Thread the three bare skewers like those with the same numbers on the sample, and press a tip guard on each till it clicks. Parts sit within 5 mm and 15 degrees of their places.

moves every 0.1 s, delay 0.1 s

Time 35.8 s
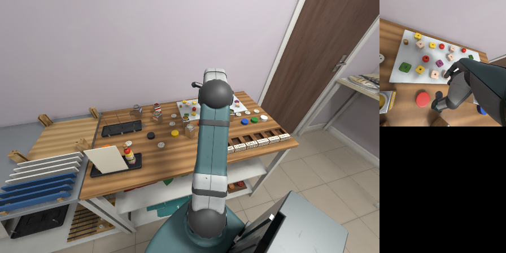C544 R520640438484596475528529592027t516518607i516576608m506544574e515558338 E458544

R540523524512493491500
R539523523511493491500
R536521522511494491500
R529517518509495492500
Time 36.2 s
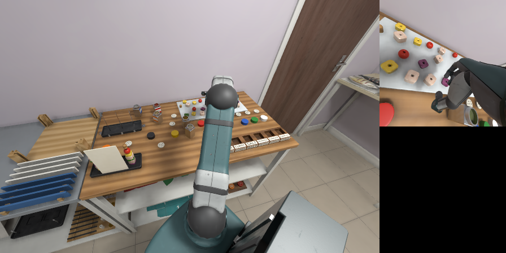C544 R537650448497600491520510597027t516518607i516576608m506544574e520564343 E458544

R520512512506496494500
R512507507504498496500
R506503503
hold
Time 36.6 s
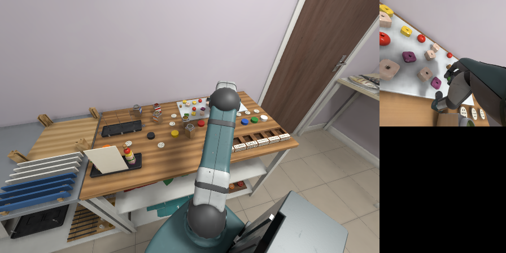C544 R547656454507600500515499599027t516518607i516576608m506544574e524568346 E458544

hold
hold
R500504503
R501509507
R502515511
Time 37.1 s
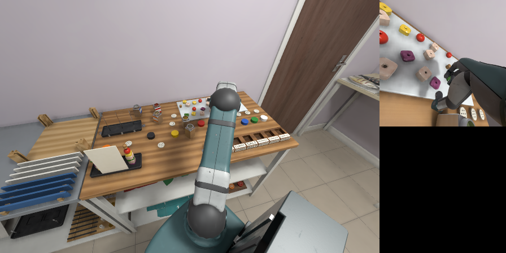C544 R547656455507600501515498599027t516518607i516576608m506544574e524569347 E458544

R502520512500499500500
R502519508
R501516504t501505500i501495500
R500509501
